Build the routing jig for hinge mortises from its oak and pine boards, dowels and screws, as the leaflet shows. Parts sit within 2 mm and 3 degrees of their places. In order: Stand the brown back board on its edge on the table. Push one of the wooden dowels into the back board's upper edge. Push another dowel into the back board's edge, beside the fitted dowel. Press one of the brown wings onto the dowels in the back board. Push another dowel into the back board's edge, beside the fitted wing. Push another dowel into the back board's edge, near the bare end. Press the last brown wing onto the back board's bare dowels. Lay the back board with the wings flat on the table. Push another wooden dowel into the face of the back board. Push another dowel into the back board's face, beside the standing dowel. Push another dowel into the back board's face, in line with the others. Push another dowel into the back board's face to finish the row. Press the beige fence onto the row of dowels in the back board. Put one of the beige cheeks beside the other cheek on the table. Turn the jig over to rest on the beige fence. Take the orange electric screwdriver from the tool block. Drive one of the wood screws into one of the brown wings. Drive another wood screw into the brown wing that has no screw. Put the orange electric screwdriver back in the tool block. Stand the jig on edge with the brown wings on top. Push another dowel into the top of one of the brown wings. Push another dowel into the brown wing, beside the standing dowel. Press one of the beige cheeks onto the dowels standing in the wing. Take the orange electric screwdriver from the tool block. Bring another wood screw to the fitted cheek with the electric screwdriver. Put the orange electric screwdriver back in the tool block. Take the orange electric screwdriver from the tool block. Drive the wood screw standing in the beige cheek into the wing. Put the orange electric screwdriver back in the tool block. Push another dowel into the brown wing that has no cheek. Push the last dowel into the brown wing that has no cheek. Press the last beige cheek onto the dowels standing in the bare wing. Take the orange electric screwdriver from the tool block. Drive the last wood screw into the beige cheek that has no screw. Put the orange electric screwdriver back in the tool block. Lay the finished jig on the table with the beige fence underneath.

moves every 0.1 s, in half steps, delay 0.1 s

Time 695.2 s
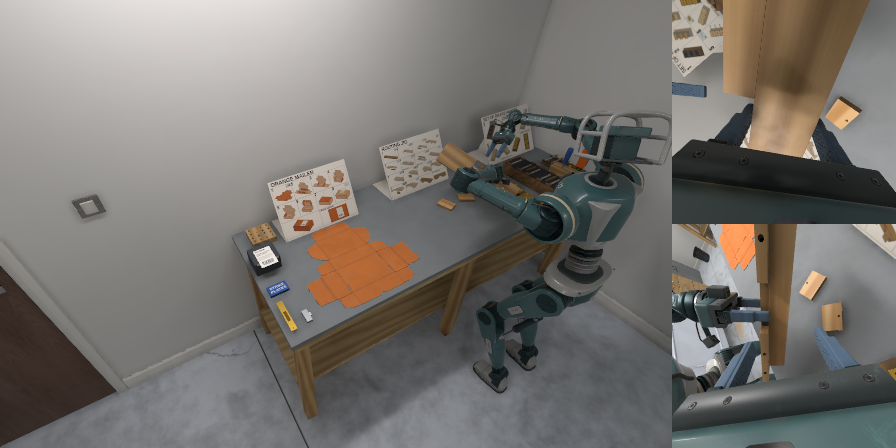C540 R691728652448571451487550586080e780683631 L675748630505565576442564450076e620688541

R427528466475528494500
R450530470483520497500
R468526477492510499500
R483516487496504501500
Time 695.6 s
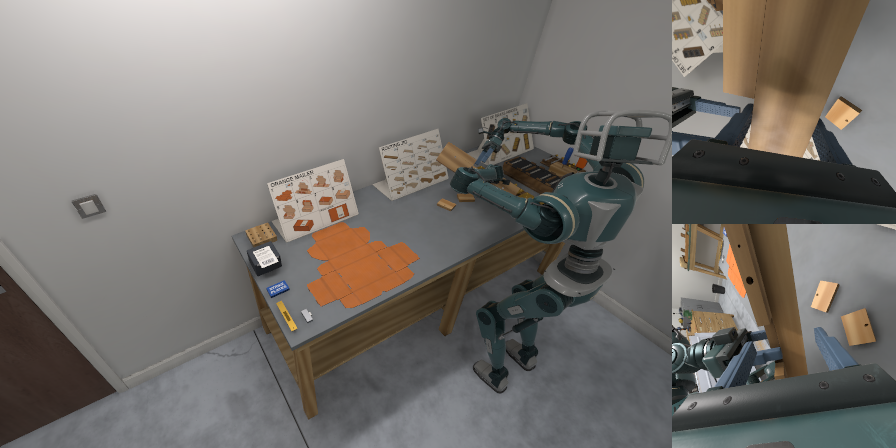C540 R677733645443565450504563577080e771687631 L675748630505565576442564450076e620688541

hold
R502500500
hold
R497502496
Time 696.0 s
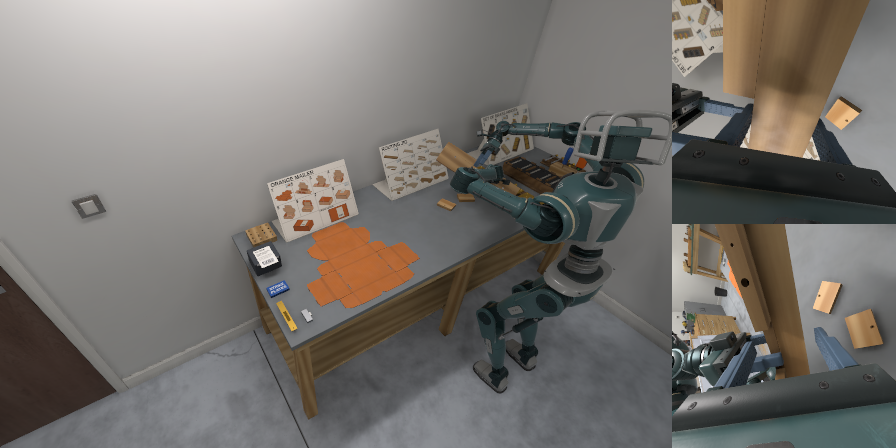C540 R676735644442564450505564576080e770688631 L675748630505565576442564450076e620688541

R483514487500500502500
R471528477498502502500
R467534473
R471530477500500502460
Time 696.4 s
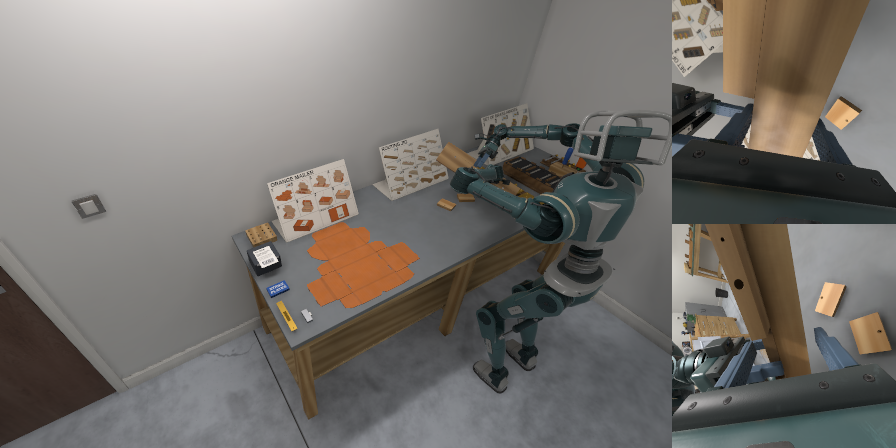C540 R672739641441563450505565576080e769690631 L675748630505565576442564450076e620688541

R483518485500500502460
R495506493500500500460
R500500498500500500460
R500498500500500500460
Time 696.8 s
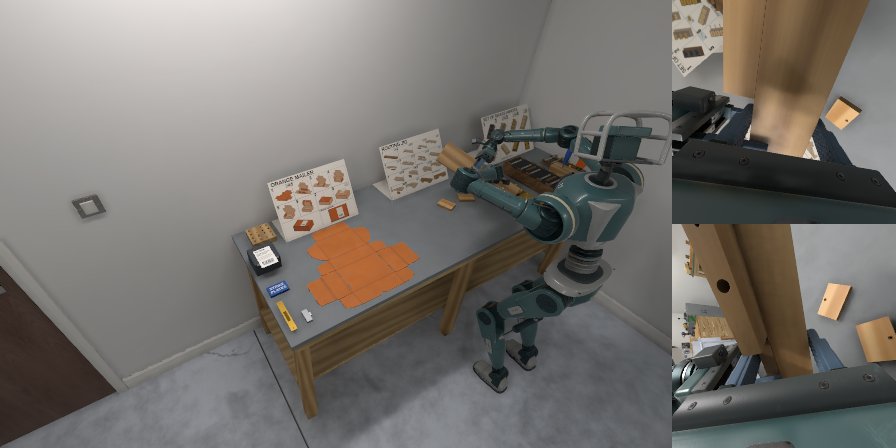C540 R669742638441563450505565576058e766692631 L675748630505565576442564450076e620688541

R500500500500500500460
R500498500500500500460
R500500500500500500460
hold
hold
hold
hold
hold
hold
hold
hold
hold
hold
hold
R500498498
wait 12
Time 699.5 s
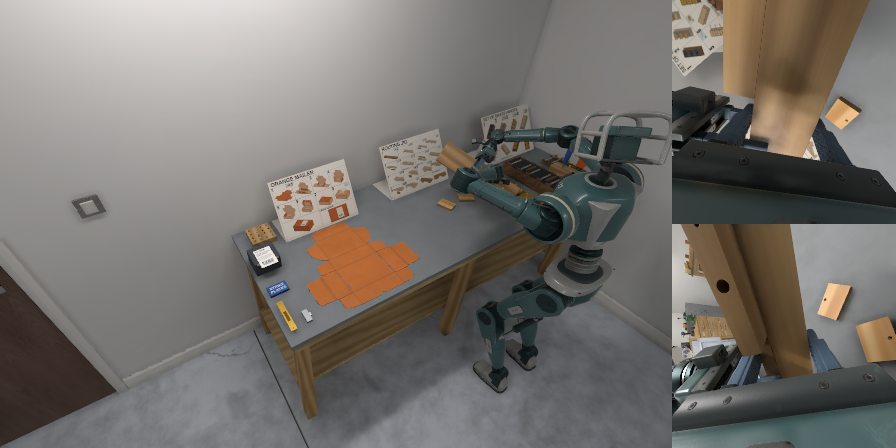C540 R669742638441563450504565576058e766692631 L675748630505564576442564450076e620688541

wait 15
L502496500502502500522
L502498500
L500500500500500500500
hold
L500502498
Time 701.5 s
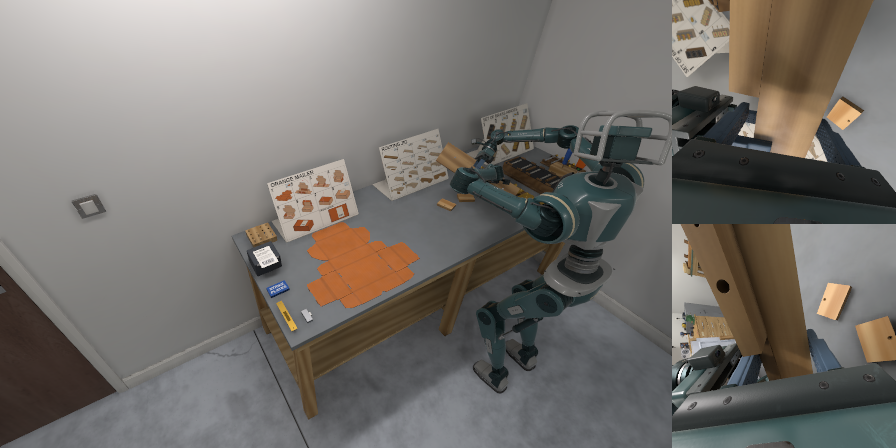C540 R669743638441563450505565576058e766692631 L676747630505564577442564450096e619688541

L500492486
L498476468
L495460452498500500500e485468464
L494454442494500499460e486456456
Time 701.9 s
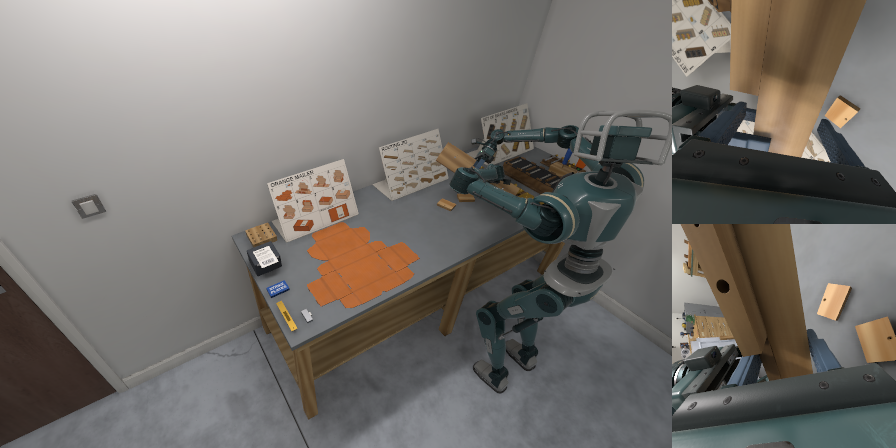C540 R669743638441563450505565576058e766692631 L675746629505564576442564450098e618687539

L480460436486498499460e486452446
L461470430473496499460e484454434
L437486432465494498460e483464428
L418502439463494498465e481482430
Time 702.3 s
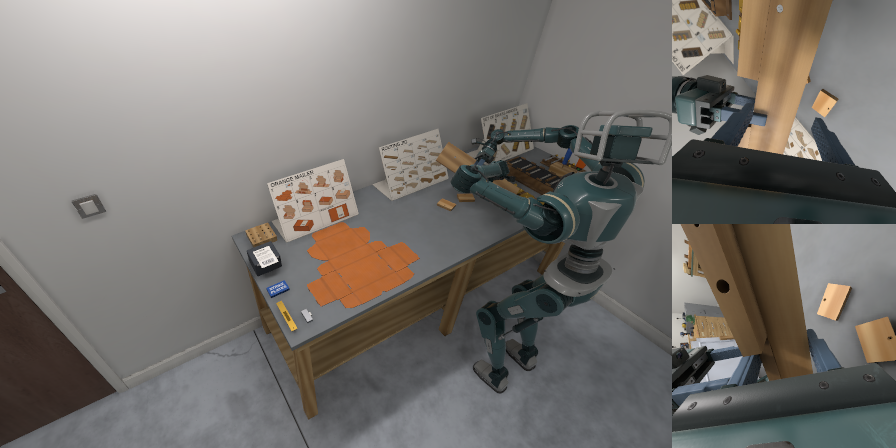C540 R669743638441563450505565576058e766692631 L671737614504572569443559443076e615677527

L407514446463494498500e480498436
L405516446461494499500
L405516446461494499500
L403516446461494499500
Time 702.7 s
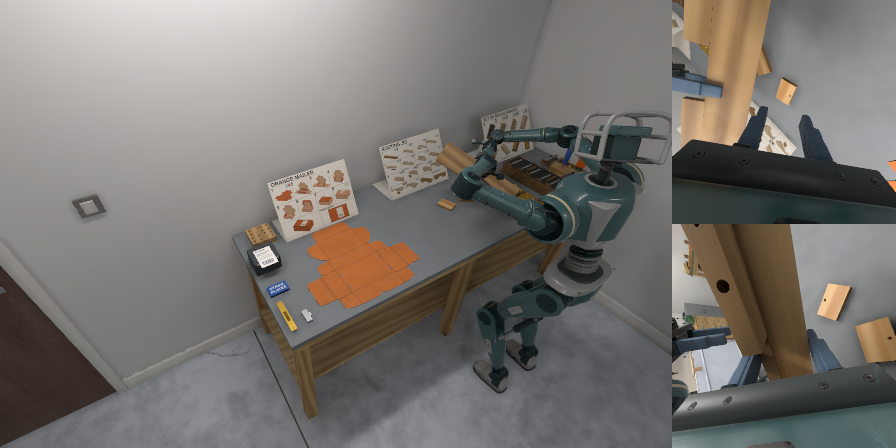C540 R668742638441563450505564576058e766691631 L653738602503587549447543427040e611676513

L405516446462492501500
L403514446462492501500e497504482
L410512449464492502500e498502490
L419510454468492502500e499502496
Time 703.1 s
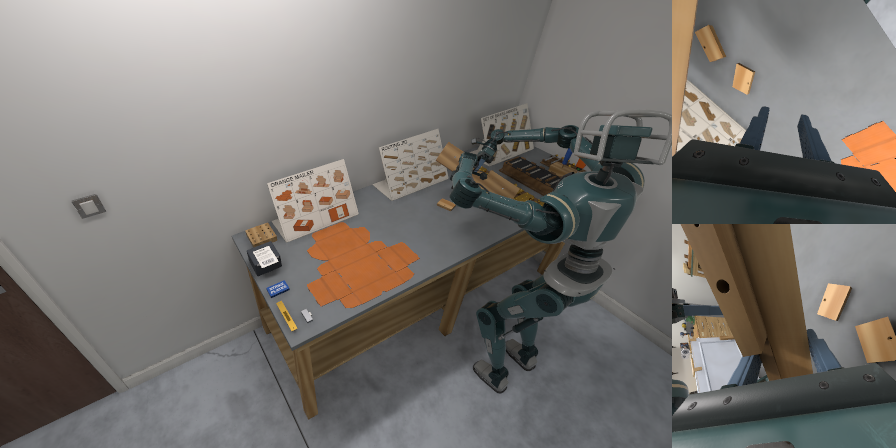C540 R669742638441563450505564576058e766692631 L635741592502597526451524416041e609678507

L432510459472494503500e500500502
L444508469478496502500
L466504482486498502500
L484502491
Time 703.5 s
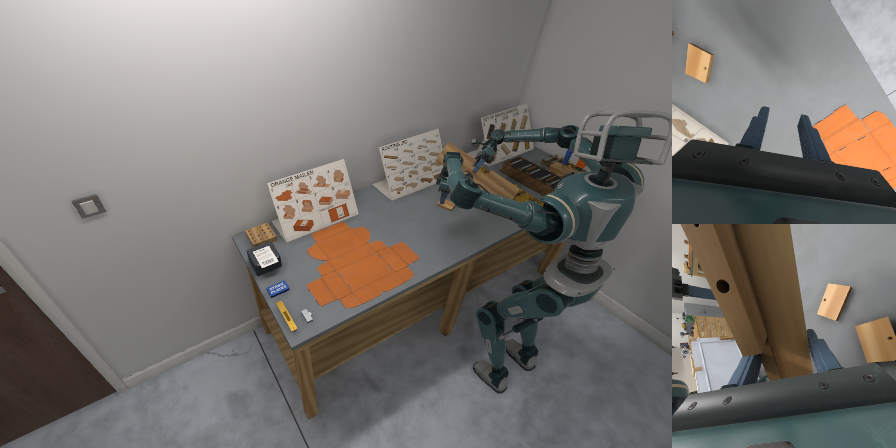C540 R669742638441563450505564576058e766692631 L618743582501600503455503411041e609679506

hold
hold
hold
hold
R500508490508494499500
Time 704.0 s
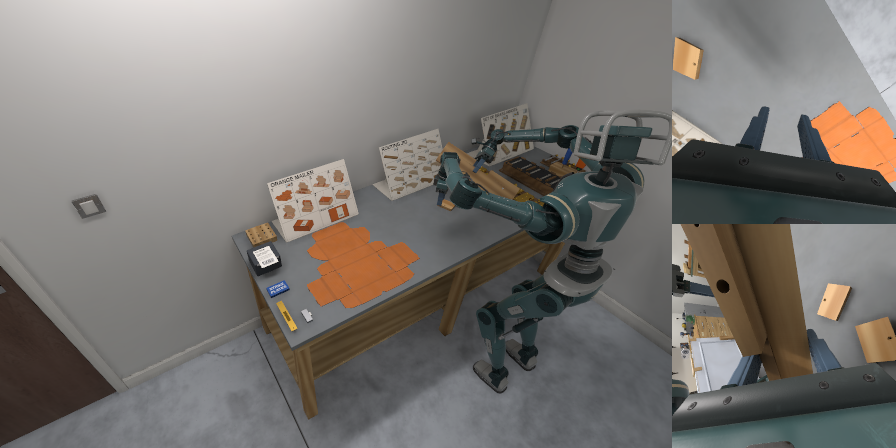C540 R669742638441563450505564576058e766692631 L616744581500600500455500411041e609679506

R496522478519488495500
R491534463531482490500
R490542455538476487500
R491548451540472487500
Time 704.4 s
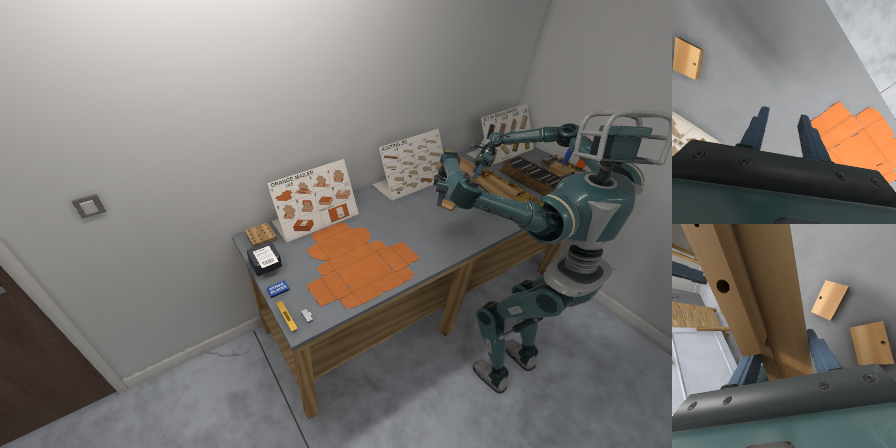C540 R667748633448574457499550587058e764689630 L616744581500600500455500411041e609679506

R491550449542468484500
R491550449539466481500e437462467
R490548447539464479500
R491548449537464479500
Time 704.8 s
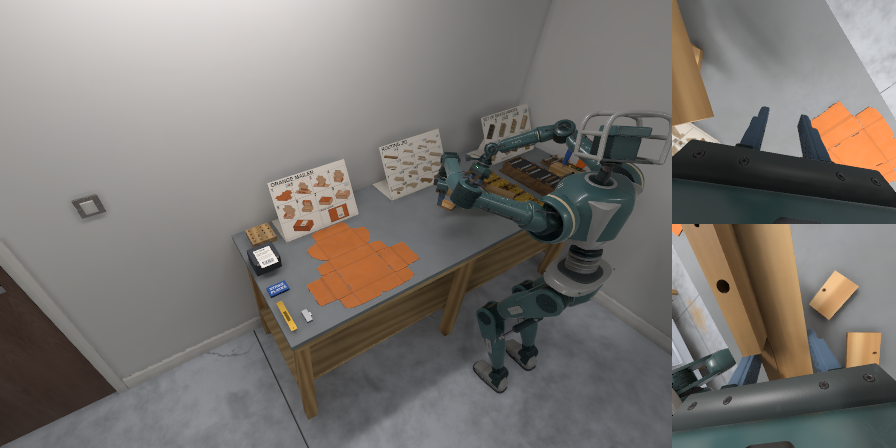C540 R665760622467590472481523595058e753682625 L616744581500600500455500411041e609679506

R493550450535464478500
R495554462532464476500
R497558470528464475500e429522456
R499552484522470478500e448538473
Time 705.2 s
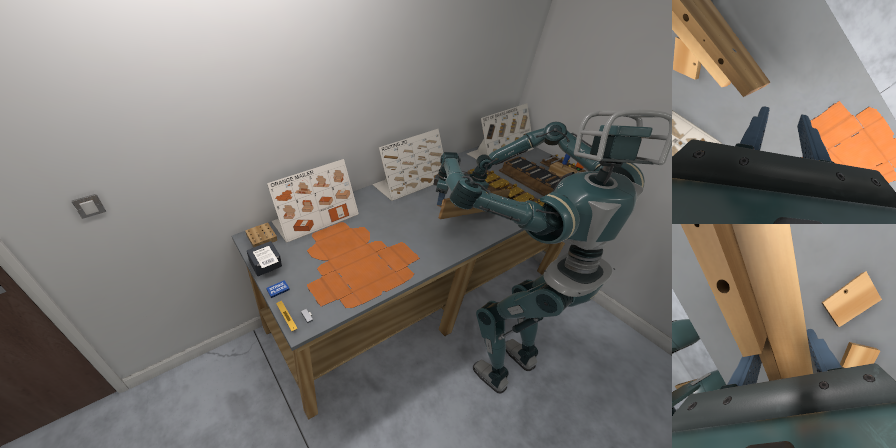C540 R664772613488599491457503590058e737679615 L616744581500600500455500411041e609679506

R501542494515478483500e469542487
R502538500508486490500e486540499
R502538498503494495500e493542505
R502522500e501526508
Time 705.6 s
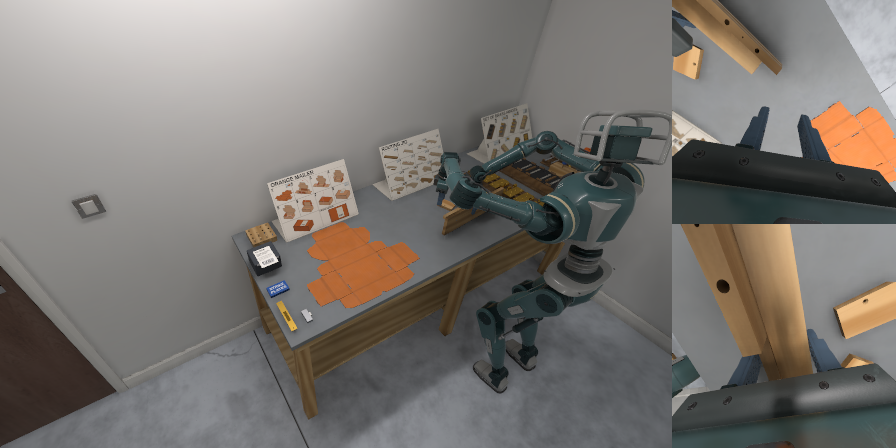C540 R664782611499600500444500583058e729688611 L616744581500600500455500411041e609679506

R502512500
hold
hold
hold
L507502507500488500540
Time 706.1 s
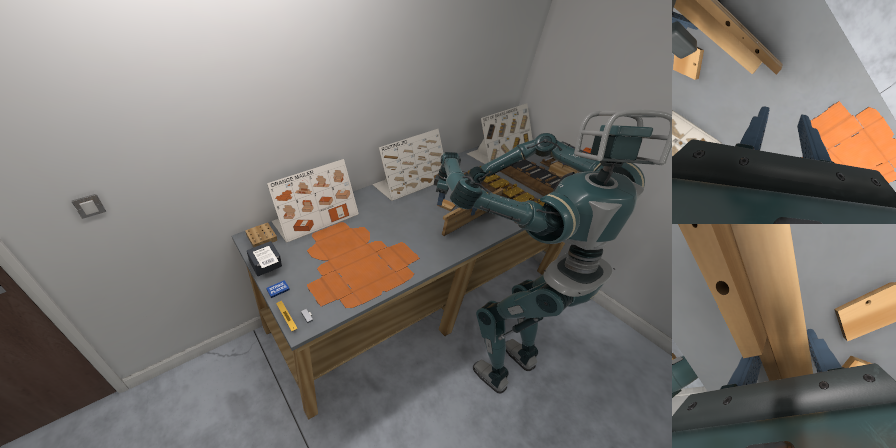C540 R664783611500600499444500583058e729691612 L616744581500600500455500411041e609679506

L516506511500476500500
L528510517500464500500
L534512520500454500500
L539514524500450498500
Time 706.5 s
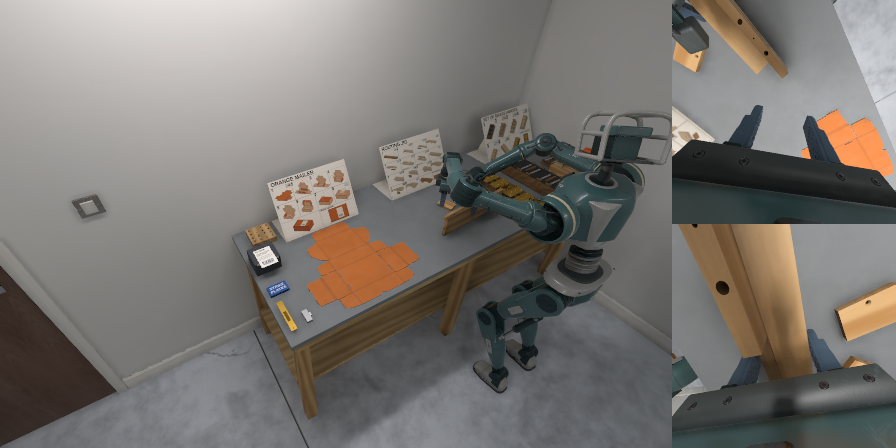C540 R664783611500600499444500583058e729691612 L619745583500600500469500405061e609678509

L543516525500446498500
L543516525500444498500
L541518525500444500500e517484540
L537524524500446500500
